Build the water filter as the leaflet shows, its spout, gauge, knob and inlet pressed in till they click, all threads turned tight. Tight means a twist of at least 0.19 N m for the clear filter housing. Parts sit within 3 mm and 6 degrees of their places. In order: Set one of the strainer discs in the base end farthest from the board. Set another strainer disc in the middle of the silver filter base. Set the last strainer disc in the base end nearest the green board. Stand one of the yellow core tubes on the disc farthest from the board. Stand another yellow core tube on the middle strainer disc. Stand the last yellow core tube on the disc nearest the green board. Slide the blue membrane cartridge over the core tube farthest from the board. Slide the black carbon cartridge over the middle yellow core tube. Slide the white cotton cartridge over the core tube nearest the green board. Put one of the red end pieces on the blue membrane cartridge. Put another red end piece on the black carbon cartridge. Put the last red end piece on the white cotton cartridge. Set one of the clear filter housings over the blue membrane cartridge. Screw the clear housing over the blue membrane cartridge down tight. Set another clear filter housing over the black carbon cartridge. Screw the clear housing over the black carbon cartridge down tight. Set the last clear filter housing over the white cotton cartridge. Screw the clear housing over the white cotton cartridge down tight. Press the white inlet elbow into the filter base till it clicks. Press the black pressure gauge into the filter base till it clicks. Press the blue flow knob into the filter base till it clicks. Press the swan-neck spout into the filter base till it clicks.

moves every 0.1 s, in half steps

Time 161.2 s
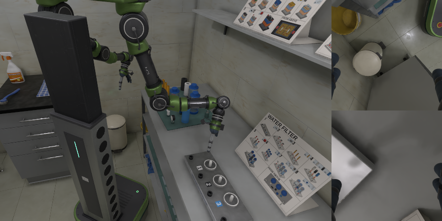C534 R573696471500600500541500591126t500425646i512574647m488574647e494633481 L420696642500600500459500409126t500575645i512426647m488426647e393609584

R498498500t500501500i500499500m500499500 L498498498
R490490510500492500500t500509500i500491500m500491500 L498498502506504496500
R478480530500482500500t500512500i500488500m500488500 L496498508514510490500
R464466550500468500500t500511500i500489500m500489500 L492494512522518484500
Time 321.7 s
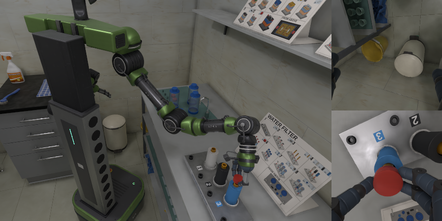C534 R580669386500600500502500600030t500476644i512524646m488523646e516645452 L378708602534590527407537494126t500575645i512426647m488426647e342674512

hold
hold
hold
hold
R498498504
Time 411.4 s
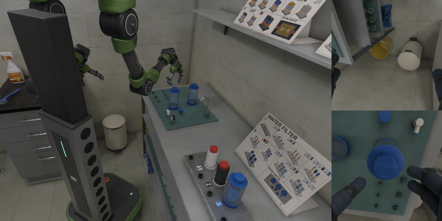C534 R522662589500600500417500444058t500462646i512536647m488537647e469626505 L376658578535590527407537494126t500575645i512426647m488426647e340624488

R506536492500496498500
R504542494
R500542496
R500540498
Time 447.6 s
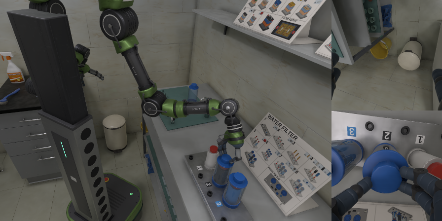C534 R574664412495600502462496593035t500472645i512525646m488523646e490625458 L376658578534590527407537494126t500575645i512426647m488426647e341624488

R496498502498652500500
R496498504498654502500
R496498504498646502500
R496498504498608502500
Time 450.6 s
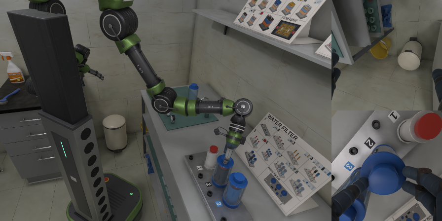C534 R574665413498600505541496591046t500466645i512530646m488529646e500619455 L376658578534590527407537494126t500575645i512426647m488426647e341624488

R498498500498352500500t500498500
R498498498498350498500
R496498498498350498500t500501500
R496496498498358496500t500502500
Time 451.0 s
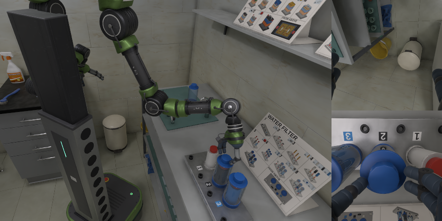C534 R574665413494600502454495589051t500464645i512532646m488532646e490625458 L376658578534590527407537494126t500575645i512426647m488426647e340624488

R498496496498396496500
R498496496498440496500
hold
hold
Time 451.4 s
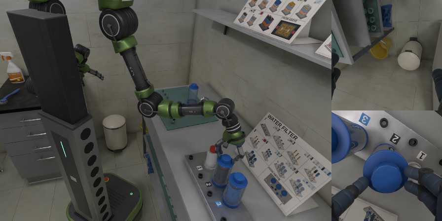C534 R574664412495600498420497560049t500466645i512532646m488532646e485627458 L376658578534590527407537494126t500575645i512426647m488426647e340624488

hold
hold
Rt500504500i500496500m500496500
Rt500505500i500495500
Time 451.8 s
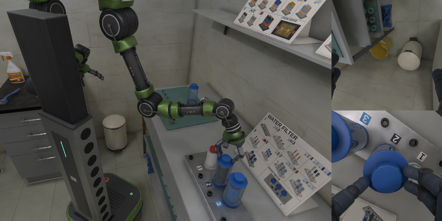C534 R574664412495600498420497559046t500467645i512531646m488531646e485627458 L376658578534590527407537494126t500575645i512426647m488426647e340624488

Rm500495500
Rt500505500i500495500m500496500
R498498502500502500500t500505500i500496500m500496500
R498498502500510500500t500502500i500498500m500499500
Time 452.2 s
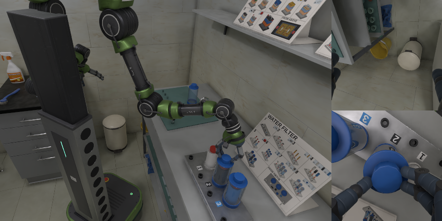C534 R574664412495600498420497560038t500471646i512527647m488526646e485627458 L376658578534590527407537494126t500575645i512426647m488426647e340624488

R498498502500546500500t500509497i500492498m500494498
R498500502500588500500t500516494i500487496m500489497
R498500500500622500500t500519493i500486495m500487496
R498498500500640500500t500520494i500485496
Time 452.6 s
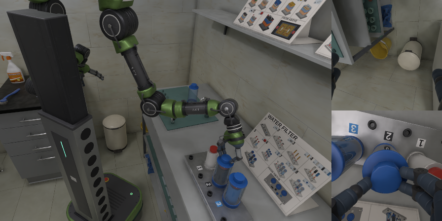C534 R574665412495600502454496589035t500472644i512525646m488523645e488626458 L376658578534590527407537494126t500575645i512426647m488426647e340624488

R496498500498648500500i500486496m500489497
R496498502498652500500
R496498502498652502500
R496498504498646502500
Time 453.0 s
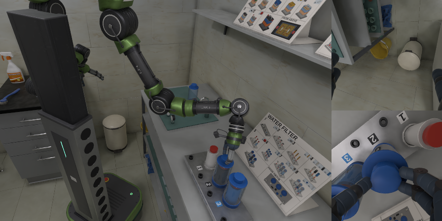C534 R574665412498600505532496595035t500472645i512525646m488522645e498620456 L376658578535590527407537494126t500575645i512426647m488426647e341624488

R496496504498608504500
hold
R496496506
hold
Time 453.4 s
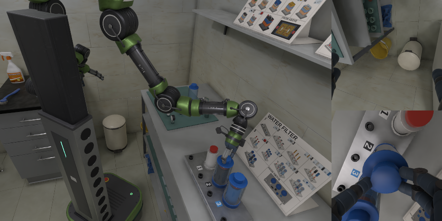C534 R574665412499600504564498577035t500472645i512525646m488522645e505616453 L376658578534590527407537494126t500575645i512426647m488426647e341624488

hold
hold
R498498502500500500500
hold
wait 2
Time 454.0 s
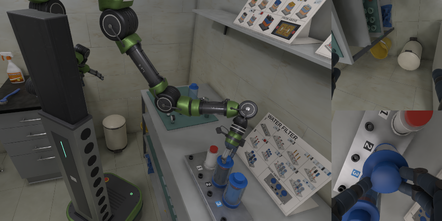C534 R574665411499600504564498577035t500472645i512525646m488522645e505616453 L376658578534590527407537494126t500575645i512426647m488426647e341624488

R498498502
hold
hold
R498498502
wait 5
R498498504t500511497i500492498m500494499
R496496508t500501500i500499500m500499500
Rt500499500i500501500m500501500
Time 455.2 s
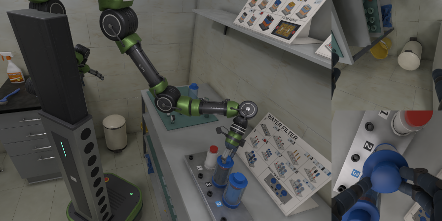C534 R574665412499600504564498577036t500471645i512525646m488523646e505616453 L376658578534590527407537494126t500575645i512426647m488426647e340624488

R496498508502492500500t500498500i500503500m500503500
R496498506502454500500t500498500i500504500m500504500
R498498504502412500500t500498500i500504500m500504500
R498498502500376500500
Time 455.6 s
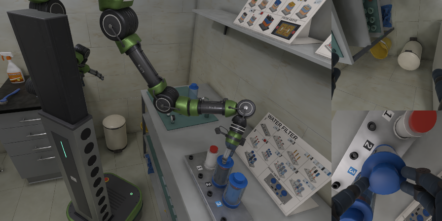C534 R574665412498600505549497587044t500467645i512529646m488527646e503618454 L376658578534590527407537494126t500575645i512426647m488426647e341624488

R498498502500360500500
R498498500498352498500t500500499
R498498500498350498500
R496498498498350498500
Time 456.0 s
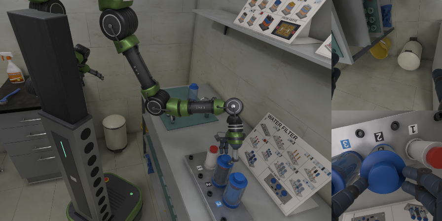C534 R574665413495600504483496598046t500466645i512530646m488528646e492624458 L376658578534590527407537494126t500575645i512426647m488426647e340624488

R496498498498358496500
R498496498498396496500t500501500i500502500m500503500
R498496498498440496500t500500501m500504501
hold
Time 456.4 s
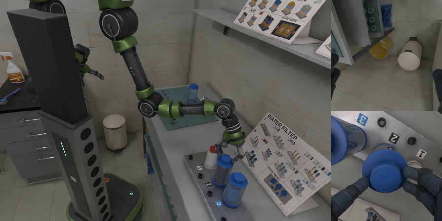C534 R574665413495600499422497562047t500467645i512531646m488530646e485627458 L376658578534590527407537494126t500575645i512426647m488426647e340624488

hold
hold
Rm500501500
Rt500504500i500497500m500496500
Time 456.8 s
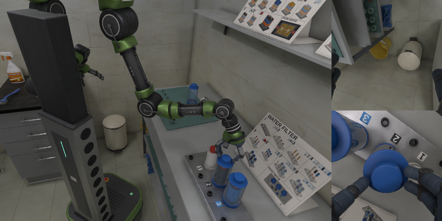C534 R574665413495600498419497559048t500466645i512532646m488532647e485627458 L376658578534590527407537494126t500575645i512426647m488426647e340624488

Rt500505500i500496500m500495500
Rt500505500m500495500
Rt500505500i500496500m500495500
R498500500500502500500t500500501i500496500
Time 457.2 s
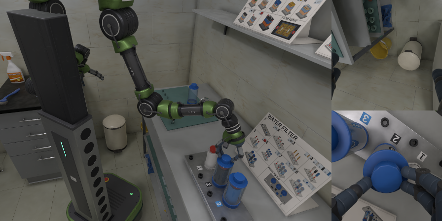C534 R574665412495600498419497559039t500471645i512528646m488527647e485627458 L376658578534590527407537494126t500575645i512426647m488426647e340624488

Rt500499500i500496500
R498498500500510500500t500507498m500496499
R498498500500544500500t500515495i500491498m500491497
R498500500500586500500t500521493i500487497m500486496
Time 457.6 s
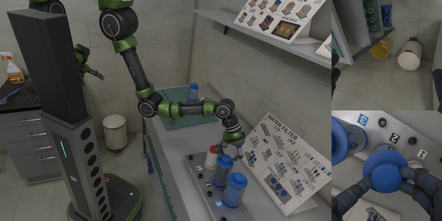C534 R574665412495600499427497568036t500472645i512526646m488524646e486627458 L376658578534590527407537494126t500575645i512426647m488426647e340624488

R498498500500620500500t500517495i500489497m500489497
R496498500500638500500t500518495i500488497m500488497
R496498502498646500500t500519494i500487496m500488496
R496498502498648500500
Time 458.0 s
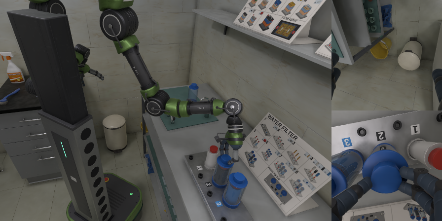C534 R574665412496600504490496599035t500472645i512526646m488523646e493623457 L376658578534590527407537494126t500575645i512426647m488426647e341624488

R496498504498650502500
R496498504498642502500
R496496504498606502500
hold
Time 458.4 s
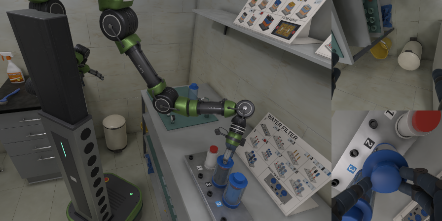C534 R574665411499600504556497583034t500472645i512525646m488522646e503617454 L376658578535590527407537494126t500575645i512426647m488426647e341624488

hold
R494496508500512502500
hold
hold
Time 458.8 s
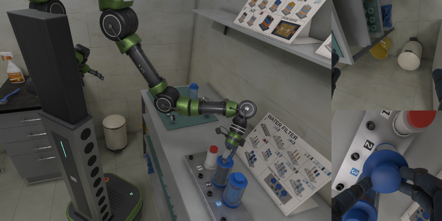C534 R574665412499600504561498579034t500472645i512525646m488522646e504616453 L376658578534590527407537494126t500575645i512426647m488426647e341624488

R498498502500500500500
hold
hold
hold
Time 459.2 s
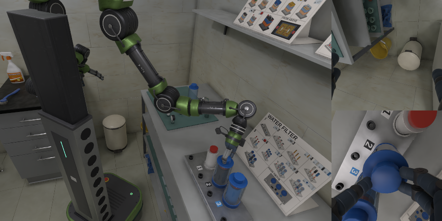C534 R574665411499600504560498580034t500472645i512525646m488522646e504616453 L376658578534590527407537494126t500575645i512426647m488426647e341624488

R498498502500500500500
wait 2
R498498502
R498498502500500500500
hold
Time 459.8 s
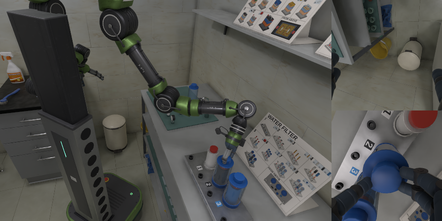C534 R574665411499600504559498581034t500472645i512525646m488522646e504616453 L376658578534590527407537494126t500575645i512426647m488426647e340624488

hold
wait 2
R498498504500506500500t500511497i500493498m500494498
R496496508502510500500t500501500i500499500m500499500
Rt500499500i500501500m500501500
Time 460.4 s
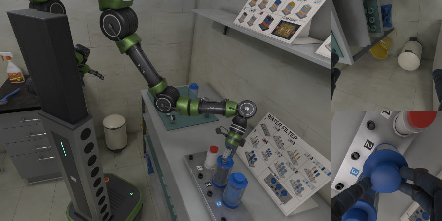C534 R574665412499600504561498579036t500471645i512525646m488523646e504616453 L376658578534590527407537494126t500575645i512426647m488426647e340624488

R496498508502500500500t500498500i500503500m500503500
R496498506502460500500t500498500i500504500m500504500
R498498504500418500500t500494500i500508500m500510500
R498498504500384500500t500491500i500509501m500511501
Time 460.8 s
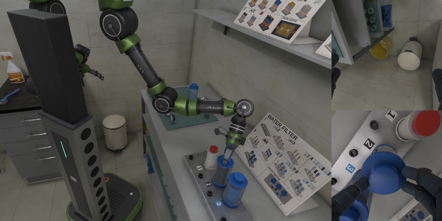C534 R574665412498600505547497588045t500467645i512529646m488527646e502618454 L376658578534590527407537494126t500575645i512426647m488426647e341624488

R498492502498376500500t500491500
R496464504498404500500t500497500
R496434514498440500500t500501500m500502500
R494432554498460498500
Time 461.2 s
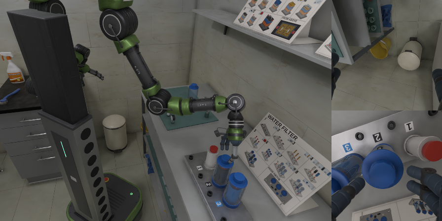C534 R574659414495600502491497600058t500461645i512536647m488536647e495622457 L376658578534590527407537494126t500575645i512426647m488426647e340624488

R492450598500464498500m500501500
R488474634500460498500
R488488650500456500500
R486494654500454500500
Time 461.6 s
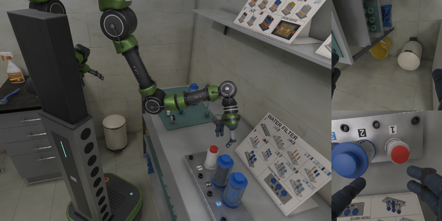C534 R573655431496600501473498596058t500462645i512536647m488536647e490626464 L376658578534590527407537494126t500575645i512426647m488426647e340624488

R486496654500454500500
R488498654502454498500
R488498654502454498500
R486498656502454498500
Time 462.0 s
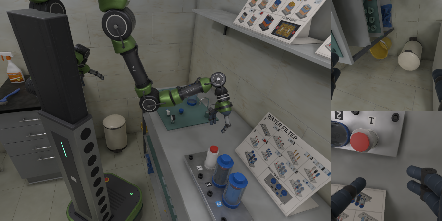C534 R571655458497600500447498585058t500462645i512536647m488536647e483629472 L376658578534590527407537494126t500575645i512426647m488426647e340624488

R486496656502454500500
R486496656502456500500
R488496654502456500500
R488498654502454498500
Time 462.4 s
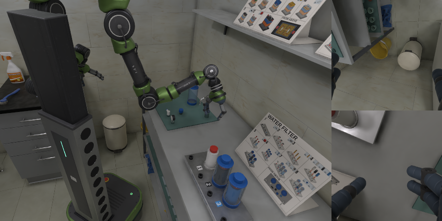C534 R569654483497600499428498569058t500462645i512536647m488536647e480629477 L376658578534590527407537494126t500575645i512426647m488426647e340624488

R488498654502454498500
R486498654502454498500
R486496654502454498500
R486496654502454500500
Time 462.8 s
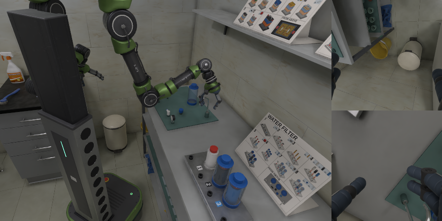C534 R568654507498600498413499549058t500462645i512536647m488536647e480629483 L376658578534590527407537494126t500575645i512426647m488426647e340624488

R488496654502454500500
R488498654502454500500
R488498654502454498500
R486496654502454498500
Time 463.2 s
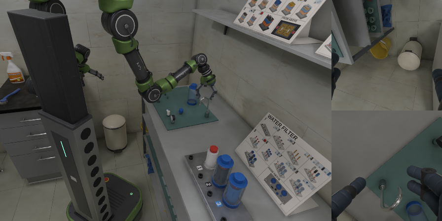C534 R566654532498600498403499526058t500462645i512536647m488536647e482627491 L376658578534590527407537494126t500575645i512426647m488426647e340624488

R486496654504454498500
R486496654504454500500
R488496654504456500500
R488496654502456498500
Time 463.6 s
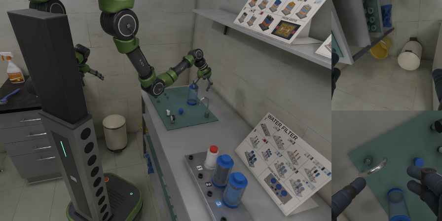C534 R565654556499600499400499501058t500462645i512536647m488536647e485623500 L376658578534590527407537494126t500575645i512426647m488426647e340624488

R488496654502454498500
R488496654502454498500
R486494654504454500500
R488494652504454500500
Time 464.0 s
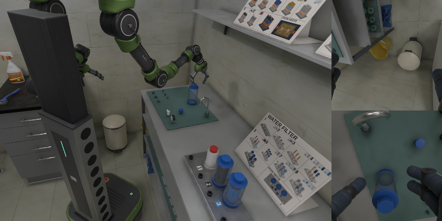C534 R563654581500600499403499476058t500462645i512536647m488536647e489616512 L376658578534590527407537494126t500575645i512426647m488426647e340624488

R488496650504454500500
R488506640504458498500
R490518626504462498500
R492534588502474500500
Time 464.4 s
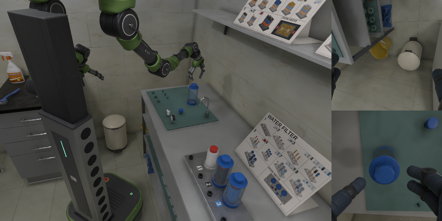C534 R561655603500600499411500455058t500462645i512536647m488536647e493606525 L376658578534590527407537494126t500575645i512426647m488426647e340624487

R496542548502484500500
R496536518
hold
hold
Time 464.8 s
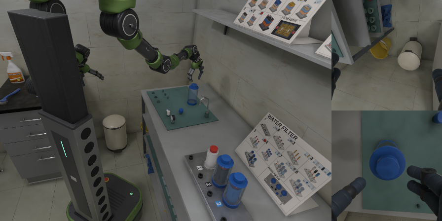C534 R561660607500600500413500451058t500462645i512536647m488536647e494602529 L376658578534590527407537494126t500575645i512426647m488426647e340624487

hold
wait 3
R500498498
hold
R500498496
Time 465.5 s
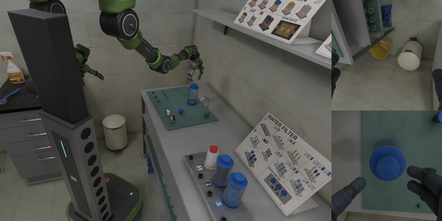C534 R561661607500600500413500451058t500462645i512536647m488536647e495602528 L376658578534590527407537494126t500575645i512426647m488426647e340624487

hold
hold
hold
R496510496
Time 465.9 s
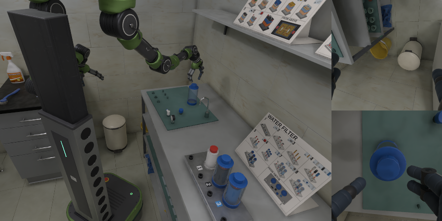C534 R561661607500600500413500451058t500462645i512536647m488536647e495602528 L376658578534590527407537494126t500575645i512426647m488426647e340624487

R494522494500502498500
R494534494
R496540496
R498542496
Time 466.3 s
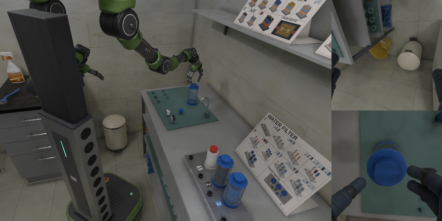C534 R561666606500600500413500451058t500462645i512536647m488536647e494603528 L376658578534590527407537494126t500575645i512426647m488426647e340624487

R498540498
R498532498
R498524498
R498514498
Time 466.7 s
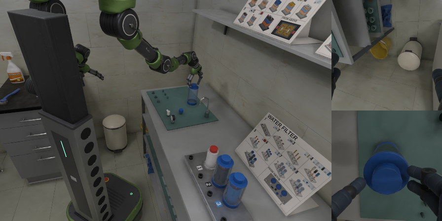C534 R561671606500600500413500451058t500462645i512536647m488536647e494602529 L376658578534590527407537494126t500575645i512426647m488426647e340624487

hold
hold
hold
Rt500504500i500496500m500496500
Rt500512500i500488500m500488500
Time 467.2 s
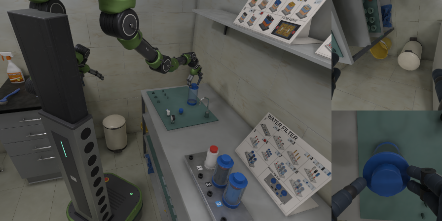C534 R561672606501600500413501451054t500464645i512535647m488535647e494602529 L376658578534590527407537494126t500575645i512426647m488426647e340624487

Rt500512500i500488500m500488500
Rt500502500i500498500m500498500
Rt500507498i500494498m500495498
Rt500514496i500490497m500490497
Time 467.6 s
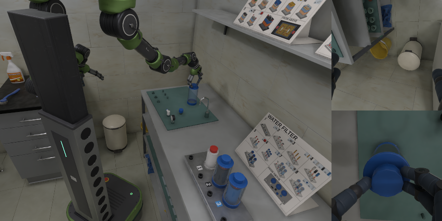C534 R561672606501600500413501451038t500472645i512527646m488527646e494602529 L376658578534590527407537494126t500575645i512426647m488426647e340624487

Rt500520494i500485496m500485496
Rt500517494
R498492498t500518494i500485496m500485496
R500464492500502500500
R504430482500504500500t500517495
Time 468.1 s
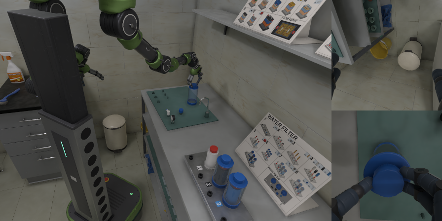C534 R561671606500600500413500452035t500474644i512526646m488526646e494603528 L376658578534590527407537494126t500575645i512426647m488426647e340624487

R512400458500508500500
R518386434500512500500
R524382416500516500500
R528382406500518500500
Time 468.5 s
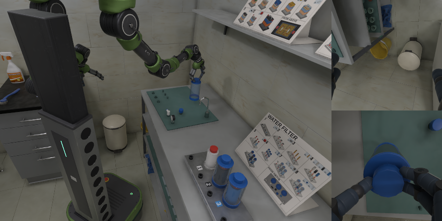C534 R564655598501600500410501457035t500474644i512526646m488526646e493608523 L376658578535590527407537494126t500575645i512426647m488426647e340624487

R530382404500518500500
R530382402498518502500
R530382404498518502500
R530382402498520502500
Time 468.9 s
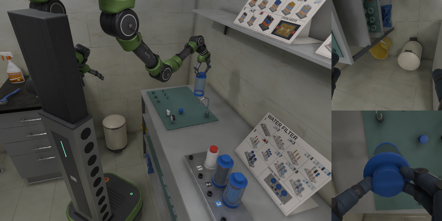C534 R569637584501600501406501465035t500474644i512526646m488526646e496610518 L376658578534590527407537494126t500575645i512426647m488426647e340624487

R532386398498520500500
R532396390498522500500
R538424378498524500500
R542454366500526500500
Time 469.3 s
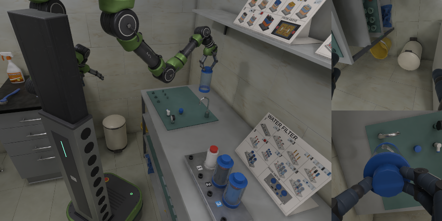C534 R574621567501600500403501477035t500474644i512526646m488526646e500609514 L376658578534590527407537494126t500575645i512426647m488426647e340624487

R544480358500528500500
R546498354500528500500
R546508354498528500500
R546514354498528500500
